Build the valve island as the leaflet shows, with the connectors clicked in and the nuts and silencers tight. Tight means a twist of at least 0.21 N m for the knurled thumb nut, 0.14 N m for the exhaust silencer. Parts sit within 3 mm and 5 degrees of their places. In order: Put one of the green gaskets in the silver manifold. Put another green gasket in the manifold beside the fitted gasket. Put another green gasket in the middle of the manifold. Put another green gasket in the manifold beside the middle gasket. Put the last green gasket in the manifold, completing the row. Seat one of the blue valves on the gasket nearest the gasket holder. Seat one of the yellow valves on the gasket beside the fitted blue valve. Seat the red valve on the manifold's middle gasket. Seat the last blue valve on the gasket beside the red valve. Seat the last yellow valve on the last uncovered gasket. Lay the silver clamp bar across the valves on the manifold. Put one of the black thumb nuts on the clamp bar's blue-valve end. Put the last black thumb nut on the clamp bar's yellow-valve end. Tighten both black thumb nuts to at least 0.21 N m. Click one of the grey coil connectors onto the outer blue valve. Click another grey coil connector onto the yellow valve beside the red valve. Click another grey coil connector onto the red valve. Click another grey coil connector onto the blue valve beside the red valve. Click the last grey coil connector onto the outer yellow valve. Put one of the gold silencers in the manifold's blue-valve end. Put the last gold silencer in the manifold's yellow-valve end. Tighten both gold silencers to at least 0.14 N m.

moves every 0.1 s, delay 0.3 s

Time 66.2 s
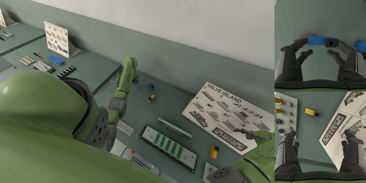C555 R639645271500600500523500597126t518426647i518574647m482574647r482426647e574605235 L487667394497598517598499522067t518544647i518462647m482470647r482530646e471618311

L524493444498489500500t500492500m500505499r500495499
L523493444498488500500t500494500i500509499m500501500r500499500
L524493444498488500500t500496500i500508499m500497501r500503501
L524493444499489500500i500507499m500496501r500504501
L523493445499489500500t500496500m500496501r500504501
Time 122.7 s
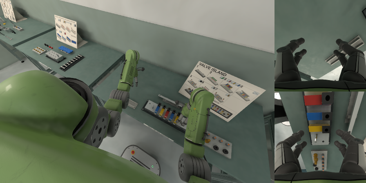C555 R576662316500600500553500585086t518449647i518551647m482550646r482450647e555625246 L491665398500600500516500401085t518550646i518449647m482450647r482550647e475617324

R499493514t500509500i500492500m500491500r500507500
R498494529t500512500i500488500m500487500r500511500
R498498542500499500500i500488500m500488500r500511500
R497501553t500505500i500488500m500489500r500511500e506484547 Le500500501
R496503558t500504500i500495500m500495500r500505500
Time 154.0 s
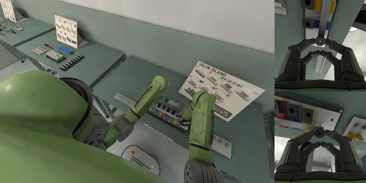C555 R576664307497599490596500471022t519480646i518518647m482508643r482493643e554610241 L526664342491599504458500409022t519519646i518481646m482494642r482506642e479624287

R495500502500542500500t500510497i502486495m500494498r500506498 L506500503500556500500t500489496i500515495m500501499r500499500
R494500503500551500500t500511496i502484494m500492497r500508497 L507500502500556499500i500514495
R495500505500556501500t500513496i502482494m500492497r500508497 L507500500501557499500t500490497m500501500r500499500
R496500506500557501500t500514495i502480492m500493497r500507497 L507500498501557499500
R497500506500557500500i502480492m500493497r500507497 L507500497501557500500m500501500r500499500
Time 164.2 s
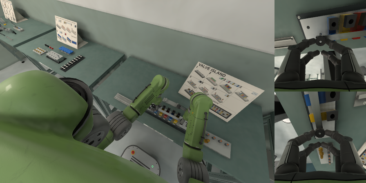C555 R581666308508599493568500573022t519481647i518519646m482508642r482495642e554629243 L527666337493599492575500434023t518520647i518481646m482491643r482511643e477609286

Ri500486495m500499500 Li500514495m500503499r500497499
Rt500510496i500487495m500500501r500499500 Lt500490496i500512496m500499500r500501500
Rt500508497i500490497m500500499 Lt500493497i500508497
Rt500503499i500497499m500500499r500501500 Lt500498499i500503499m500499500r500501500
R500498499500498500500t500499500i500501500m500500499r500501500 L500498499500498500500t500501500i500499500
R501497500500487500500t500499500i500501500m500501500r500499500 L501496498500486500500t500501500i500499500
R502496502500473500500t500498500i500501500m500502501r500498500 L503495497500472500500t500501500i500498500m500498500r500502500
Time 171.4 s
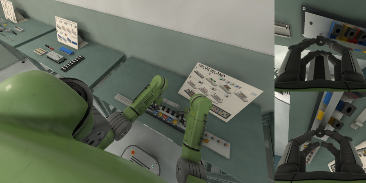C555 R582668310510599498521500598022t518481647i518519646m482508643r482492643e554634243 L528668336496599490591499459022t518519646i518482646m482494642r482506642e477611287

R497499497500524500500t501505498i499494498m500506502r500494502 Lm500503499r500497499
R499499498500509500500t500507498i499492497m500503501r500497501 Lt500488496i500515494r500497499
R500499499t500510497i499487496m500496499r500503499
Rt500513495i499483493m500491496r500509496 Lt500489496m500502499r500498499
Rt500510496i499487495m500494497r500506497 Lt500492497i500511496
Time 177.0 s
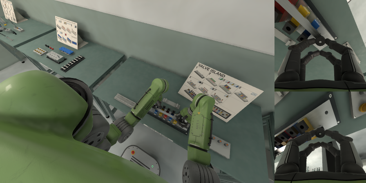C555 R574668309491599495544500410022t518481646i518519646m482507642r482495642e554616240 L529668344498599510401500483022t519519646i518481646m482493642r482505642e478631287

R503500506500557500500t500511496i500486495m500499500r500501499 L505499494500557499500i500514495m500500501r500501500
R504499505500557500500t500510497i500488496m500499500r500500499 L503499493500557499500t500492497m500499500
R505499504500557500500t500509497i500488496m500501500r500499500 L502500492500556500500t500493497i500513496m500499500r500502500
R505500503500557500500i500489496m500501500 L501500492500556500500t500493498i500512496m500498500r500502501
R506500502500557500500 L499499491500557500500m500499501r500501501
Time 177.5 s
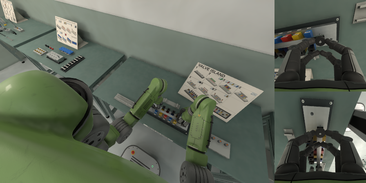C555 R574668313491599506446500416022t518481647i518520646m482508642r482494642e554624239 L533668343508599506434500575022t519519647i518481647m482492643r482506643e477629286

R507499500499557500500i500487496 L497499492500557500500t500490496i500516494m500503499r500497499
R507499499499557500500i500486495m500499500r500501500 L496500492500556500500
R506500498500557500500 L495499493500556500500t500490497i500515495m500502499r500498499
R506499496500557500500 L493499494500557500500t500491497i500514495
R505499495500557500500i499488496 L492499495500557499500
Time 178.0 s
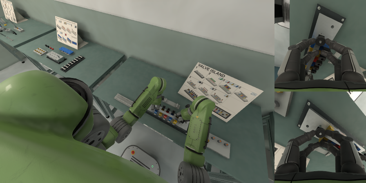C555 R578668315500599511400500502023t518481647i518520646m482509643r482493642e554629239 L534668339510599497529500596022t519519647i518481647m482491643r482508643e477625286

R504499494500557500500i499488496 L491499497500556499500
R503499493500557500500 L491499499500556500500t500491497i500513496m500499500r500501500
R502499492500557500500t500508497i499489496m500501500r500499500 L491500500500557500500
R500499492500556500500i499489497 L492499501500556500500
R498500492500556500500i499489497 L493499502500550500500
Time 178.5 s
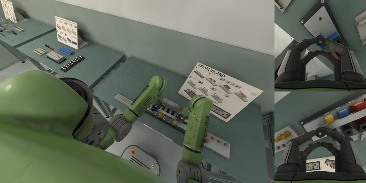C555 R581668313509599505450500587023t518481647i518520646m482508643r482493643e554632241 L530668336503599490597500526022t519519647i518481647m482492643r482507642e477618287

R497500493500556500500t500509497i499486496m500499500r500501500 L494500503501541500500m500501500r500499500
R497499494500550500500t501511496i499485495m500497499r500503499 L497499502501524500500
R497499495499541501500i499485495m500496499 L499499500500509500500
R498499496500525501500i499486495m500497499
Rt500511496i499488496m500499500r500501500e500485497 Le500495500
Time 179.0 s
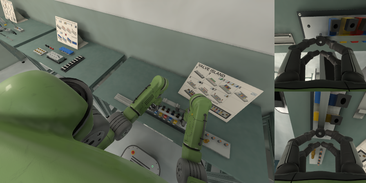C555 R581668309509599496547499588023t518481647i518520646m482509643r482493643e554632243 L527668337494599491579500439022t519520647i518482647m482491643r482507643e478612287

Ri499489496m500501500r500501500
Rt499510496i499489496r500499500 Lt500491497i500511496m500499500r500501500
Rt500507498i499492498 Lt500493498i500508497
Rt500502499i500497499 Lt500498499i500503499m500499500
R500498500500498500500t500499500i500501500 L500498499500498500500t500501500i500499500
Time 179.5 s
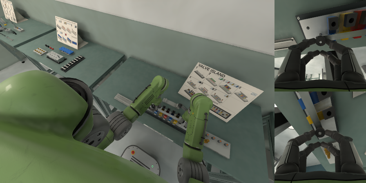C555 R580668308506600492577500563023t519481647i518519646m482508643r482494643e555630243 L527668337493599492574500432022t519520647i518481647m482492643r482507643e478610286

R501496500500486500500t500499500m500501500r500499500 L501496498500487500500t500501500i500499500m500499500r500501500
R502495502500472500500t500499500i500502500m500502501r500498501 L503495497500472500500t500502500i500498500m500498500r500502500
R502496503500458499500t500498500i500502500m500503501r500497501 L505496497500458500500t500502500i500498500m500497500r500503500
R502498505500449499500t500495500i500505500m500509501r500491501 L506498497500449500500t500505500i500495500m500492501r500509501
R501499507500444500500t500497500i500503500m500511502r500488502 L507500498500444500500t500503500m500489503r500512503
R500500507500444500500m500511503r500488503 L507500499500443501500m500489503r500511503
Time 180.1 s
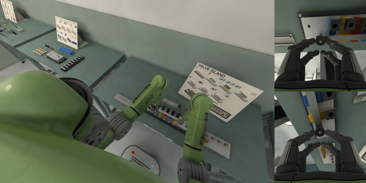C555 R581667308507600494563500577026t519479647i518521647m482509643r482492643e554629242 L527667337495599490585500448026t519522647i518479647m482490643r482509643e478611287

R499500506501443500500m500508502r500491502 L507500501500443501500r500508502
R497499506501443500500 L506499503500443500500m500495501
R496499506500443500500m500503501r500497501 L505499504500443500500r500503501
R494500505500443500500 L504499505500443500500r500502501
R493499504501443500500 L503500506500444500500
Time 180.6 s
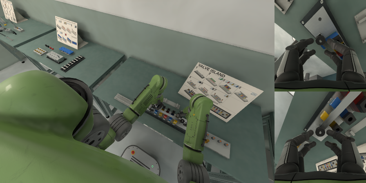C555 R582666312510599503472500596034t519475647i518525647m482522646r482478646e554629240 L531667336504599490591501541035t519526647i518475647m482478646r482522646e477618287

R493500502501444500500 L502500507500444500500
R493500500500444500500 L500500507500443501500
R492499499500443500500 L499499507500442501500
R492499497501443500500 L497500506500443500500
R492499496501443500500 L496500505501443500500
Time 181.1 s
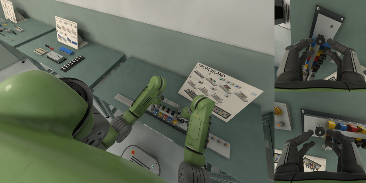C555 R579666315502599510403500526034t519475647i518525647m482525647r482475647e554627239 L534667340511599498513501599035t519526647i518474647m482475646r482525647e477625286

R493500495500443500500 L494499504500443500500
R494499494500443500500 L493499503500444500500
R496499492501443500500 L492500503500444500500
R497499492501443500500 L492500501500443501500
R499500492500443500500 L492499499500443501500
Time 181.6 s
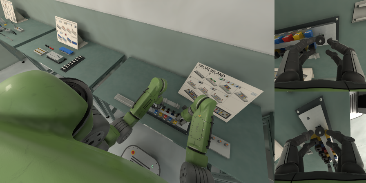C555 R575666314492599507428500431034t519475647i518525647m482525647r482475647e554622239 L532667343507599508421500562035t519526647i518474647m482475646r482525647e477630286

R500500491500443500500 L493499498500443500500
R501499492501443500500 L493500496500443500500
R503499492501443500500 L493500495500444500500
R504499493500443499500 L494502494500450500500
R505500494500443499500 L496503495500459500500
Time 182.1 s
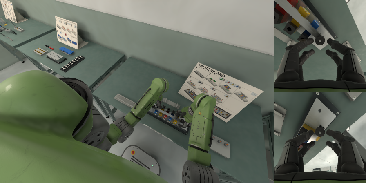C555 R573667310489599498522500402034t519475647i518525647m482525647r482475647e554615240 L528667344496599509406500465035t519526647i518474647m482475646r482525647e479632287

R505502496500449500500 L498502497500476500500
R505503497500458500500 L499501498
R503502498500476500500
R501501499
Re500510501 Le498482498
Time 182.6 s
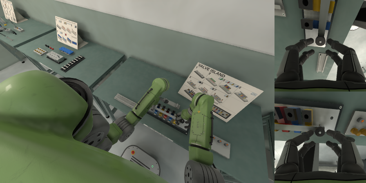C555 R576667307496599490594500465034t519475647i518525647m482525647r482475647e554609240 L526668342491599504458500409035t519526647i518474647m482475646r482525647e480631288

Le498482498
R499499499501500500500 Le498482498
Le498482498
Le498482498
hold
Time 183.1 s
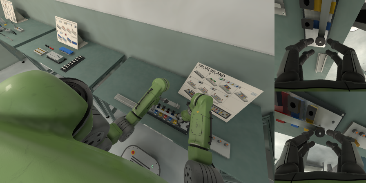C555 R577668307498599490599500486034t519475647i518525647m482525647r482475647e554610240 L526668342491599504459500409035t519526647i518474647m482475646r482525647e480631288

hold
R500500500499501500500t500504500i500497500m500497500r500503500 Lt500496500i500504500m500502500r500497500
Rt500510500i500491500m500491500r500509500 L500499500500501501500t500491500i500509500m500508500r500491500
Rt500513500i500488500m500487500r500512500 Lt500487500i500513500m500512500r500488500
R500499499t500503499i500497499m500497499r500503499 Lt500494500i500508500m500511500r500489500
Rt500510495i500486494m500489495r500511495 Lt500493496i500509496m500506497r500494497
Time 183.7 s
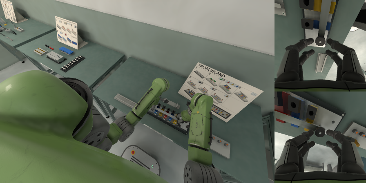C555 R577668307498599490599500486032t519476647i518524647m482524647r482476647e554610240 L526668342491599504459500409034t519525647i518475647m482476646r482524647e480631288

R500500499500503500500t500518490i500474487m500480489r500520489 L499500500500502500500t500485492i500521489m500514492r500485491
R498499500500514499500t500523488i500469484m500475486r500525486 L500500501500514500500t500477488i500532482m500522486r500477485
R496499501500528499500i500471485m500483490r500517490 L501499502500528500500m500519489r500481488
R495498502500542500500t500523490i500472487m500486493r500514493 L503499503500542499500t500475489i500532484m500517491r500483491
R494498503501551500500t500524490i500468485m500483492r500517492 L505499504500551499500m500517492
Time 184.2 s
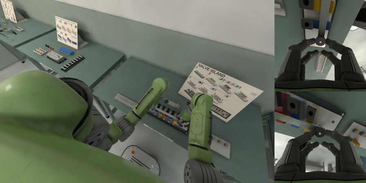C555 R577668307498599489599500484022t519481647i518519646m482507642r482493642e554610241 L526668342490599504457499410022t519519647i518481647m482490643r482509643e480631288

R495498505500557499500 L506499503500556500500
R496498506500558499500m500483491 L507498501500556500500
R497499507500558499500i500468484 L508499500500557500500
R499499506501557499500 L507499498500556499500
R500498507501557500500 L507499497500557499500t499477490i500534483
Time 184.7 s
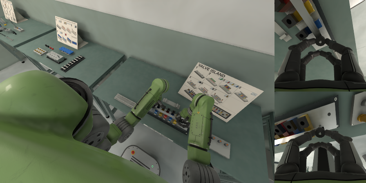C555 R574668309492599493562500421020t519482646i518518646m482505642r482495641e555615240 L528668344496599509407499463021t519518646i518481647m482494641r482505641e479631287

R502499507500557500500 L506499495500556500500
R504499506500557500500 L505499494500556500500
R505499505500557499500 L504499493500557500500
R506499504500557499500 L502499492500557500500
R506499503500557499500 L501499492500556500500
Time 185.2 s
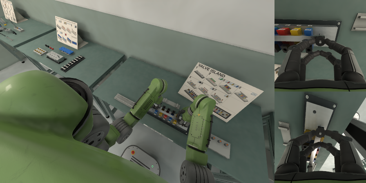C555 R574668313490599503464499407020t519482646i518519646m482505642r482495642e555623240 L532668344506599508420500560021t518518646i518481647m482494642r482505641e477630286

R507499501500557500500 L500499492500556500500
R507498500500557500500 L498499492500557500500
R507499498500557500500 L496499492500557500500
R507499497500557499500 L495498493500557500500
R506499496499557499500 L493499494500557500500
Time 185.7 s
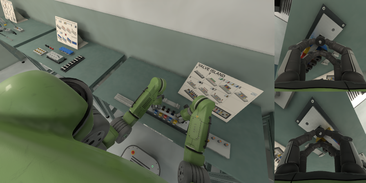C555 R577668315498599510402500482020t519483646i518519646m482505642r482495642e554629240 L534668340510599499509500600021t518518646i518481647m482494642r482505641e477626286

R506499495499557500500 L493499495500557500500
R504498493500556500500 L492499497500557500500
R503498492500557500500t500517493i500475489m500490495r500510495 L491499498500557500500
R502499492500557500500t500515494i500478491m500493497r500507497 L491499500500557500500
R500499492500557500500t501511496i500484494m500499500r500501500 L491499501500556500500
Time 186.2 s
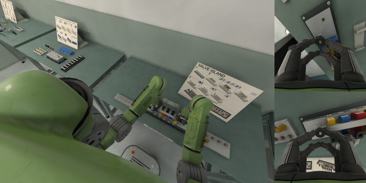C555 R581668314508600506433500575020t518482647i518519646m482505642r482495642e554632241 L531668336505599491589500545021t518518647i518481647m482494642r482505641e477620287

R498499492500557499500t501514495i499481493m500495498r500505498 L492499500500550500500
R497499492499556500500t501517493i499478491m500492496r500508496 L493499500500542500500
R496499493500550500500t501520492i499475489m500488494r500511494 L496499501500525500500
R496499495500542500500t502522490i499472487m500486492r500514492 L498499500500510500500
R495499498500525500500t502524489i499470486m500483491r500516491
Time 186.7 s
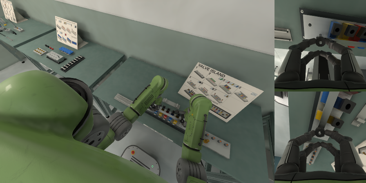C555 R582668310510599497529500596021t517481647i518518646m482506643r482494642e554633242 L527668336495599491587500451020t519518647i518482647m482494642r482505641e477613286

R495499501500510500500t502524488i499470485m500482490r500518490
Ri499470485m500483490 L499500500500501500500
Ri498470485
Rt502518492i499477490m500487493r500513493 Lt499482492i500526488m500513493r500487493
R497498502t501506498i500492497m500495498r500505498 L499499500t500494498i500510497m500505498r500495498
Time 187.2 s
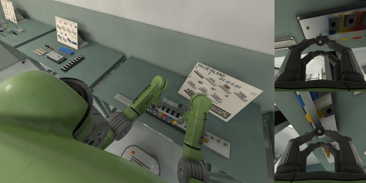C555 R581668308507599491577500564019t517482647i518517646m482505642r482495642e554629243 L526668337493599492575500433021t520518647i518481647m482494642r482505641e477612287

R497497503500499501500t500499500i500501500m500501500r500499500 L499498500500500500500t500501500i500499500m500499500r500501500
R497495503500489500500t500499500m500501500r500499500 L501495499499490500500t500501500i500499500m500499500r500501500
R498493504499477499500t501499500i500501500m500501500r500498500 L502493499499478501500t499502500i500499500m500499500r500501500
R500494504499464498500t501499500i500502500m500502500r500498500 L503494498498465501500t500502500i500499500m500498500r500502500
R501498504498457497500t501496499i500505500m500508501r500492501 L504498498497458502500t499505499i500495499m500492501r500508501
R501503504499459497500t501495499i500507500m500513503r500488503 L504503498496459501500t499505500m500488503r500513503
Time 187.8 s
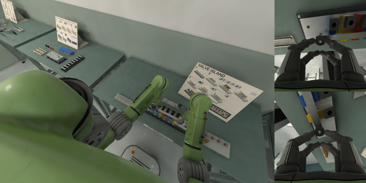C555 R581667308508599491570500571025t516479647i518519646m482507642r482493642e554629243 L527667337493599490581500441025t520520647i518479647m482492642r482507642e478611287

R500506504499466497500t501497499i500504500m500513503r500487503 L504506499497466501500t499504500i500497500m500488504r500513504
R500505502500480498500t501500500m500510503r500490503 L502505499498480500500t499500500i500499500m500491503r500510503
R500502500500492499500 Lm500494502r500506502
Rm500503501r500497501 Lr500504501
Rm500502500 L500499499
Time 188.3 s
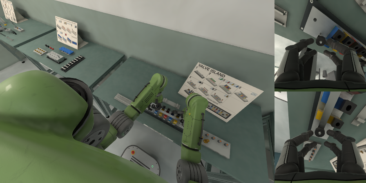C555 R582668311517598497512501599035t518474646i518525646m482520645r482480645e553629242 L530668336500598483600501502036t519526647i518475647m482480646r482520645e479615289

Rt500503500i500498500m500497500r500502500 Lt500497500i500503500m500503500r500498500
R500499498500501501500t500508500i500492500m500491500r500508500 Lt500492500i500509500m500509500r500491500
Rt500512500i500489500m500488500r500512500 L500500499501501500500t500488500i500512500m500512500r500488500
R499500498500501500500t500511500i500488500m500490500 Lt500496500i500503500m500502500r500497500
Rt500499499i500501500m500495500r500505500 Lt500492496i500513494m500511494r500490495
Rt500508496i500490496m500493497r500506497 Lt500482490i500529485m500524486r500477487
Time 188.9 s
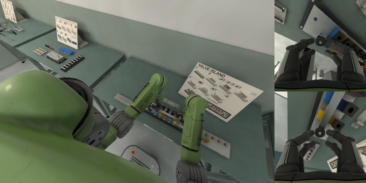C555 R582668311517598498510500600028t518478647i518523646m482521647r482479646e553630241 L530668336500598482600500504028t518522647i518478647m482479647r482521647e479616290

Rt500519491i500473487m500479489r500520489 Lt500471484i500541475m500536477r500465478
R500500499t500529486i500460478m500468479r500532480 Lt500472485i500539476m500526483r500474483
Rt500532483i500457474m500469478r500531479 L500498499t500471485i500541476m500526484r500474484
Ri500457475m500471480
R499499499501502500500 L500498499500502499500
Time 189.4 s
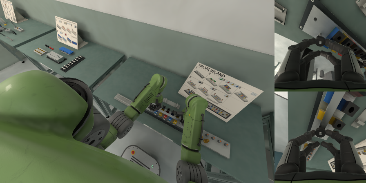C555 R582668310517598498511501599022t518482647i518520647m482506643r482493643e553630241 L530668336500599483600500504020t518518646i518482646m482496641r482506641e479616289

R499499498501511500500 L498498499500512499500
R499499497500522500500 L497498499500523500500
R498499495500534500500 L496499500501535500500
R497499495500542500500 L495499501501542500500
R497499495500541500500 L494499499500541500500
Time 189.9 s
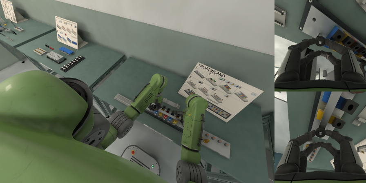C555 R582668310517599496521500598020t518483646i518519646m482505642r482495642e553630241 L529668336499598483600500493020t519518646i518481646m482496641r482506641e479616289

R497499495500535500500 L495499498499535500500
R498499497500522500500 L496499496499521500500
Re500489500
R499498498i499460477
hold
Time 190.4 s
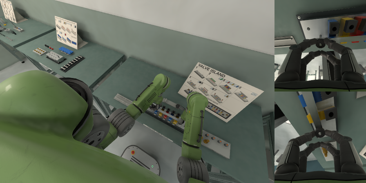C555 R580668307511599487575501566019t516482647i518518646m482505642r482495642e553628243 L527668338489599487576500435015t521515645i518485645m482496641r482506641e480610289

Rt503533483i499460477
Rt502525488i499468484m500477486r500523486 Lt498480490i500530484m500520488r500479488
Rt501509497i500488496m500492496r500508496 Lt499493497i500511496m500507497r500492497
R499498498t500499500i500500501m500501500r500499500 Lt500501500i500500501m500499500r500501500
Rt500499500i500501500 L496499494i500499500
R499498498t500499500i500501500m500501500r500499500 Lt499501499i500500499m500499499r500501499
Rt500498500i500501499m500501500r500499500 Lt499501500i500500499m500499500r500501500
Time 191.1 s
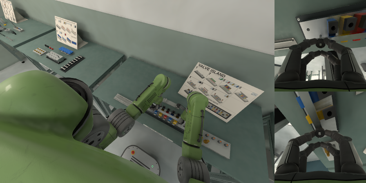C555 R580668307510598486577501564020t516481647i518518646m482505643r482495643e553627243 L527668337489599488574500433016t521516645i518484646m482496641r482506642e480610288

Rt501495500i500504499m500507501r500493501 Lt499504500i500497499m500492501r500508501
Rt502493499i500508499m500516502r500485502 Lt498509500i500493499m500485503r500514503
Ri500508500m500516503r500484503 Lt498510501i500493500m500484504r500514504
Rt502498500i500504500m500512502r500488502 Lt499504501m500487504r500511503
R500499499t501503500i500498500m500501501r500499501 L499498499i500499501
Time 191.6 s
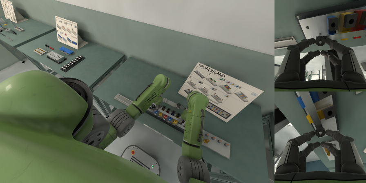C555 R580668308511598486577500563029t516478647i518522647m482509643r482491643e554627244 L527668337489599487574500433026t521520646i518479646m482492642r482510642e481610289

R501491498500499500500t501505500i500496500r500502501 L498490500501499500500m500496501r500504501
R505483496500498500500t500505500i500496501 L495481502501496501500
R516485492501493501500i500496500 L487481507502487501500
R529493486501488503500t500502500i500495500 L478488513504477502500t499500500m500499500
R544501480500482504500t500504499i500495499m500495499r500506499 L466495521506465502500
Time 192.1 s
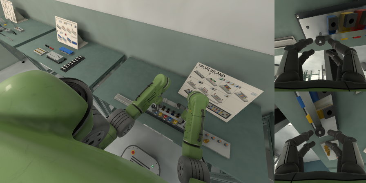C555 R581667307511598486577501564035t518476647i518527646m482522646r482478646e554626244 L527666337489599487574500433039t519527647i518473647m482475647r482525646e480609289

R554506476500478504500t500501500i500498500m500500501r500501500 L458499528507456503500
R558510475501476504500r500499500 L453503531507451503500
R559511474502476504500 L451505532507449502500
R560512474502475504500t500499500m500501500 L449505533507448501500
R560512473502475503500 L450505533506447501500
